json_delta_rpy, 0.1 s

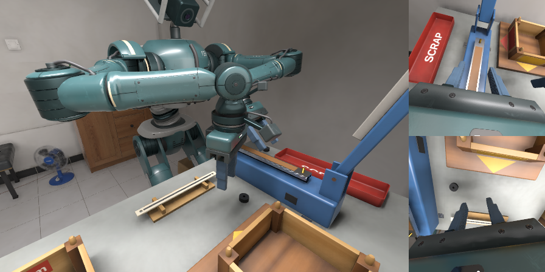R 484 -193 894, -1 0 -100, 35 -94 0, 41. L 472 -12 916, 75 0 -67, -1 -100 -2, 50. Base. Camera 713 -455 1149, -69 60 -40, 66 75 -2

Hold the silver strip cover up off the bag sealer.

{}
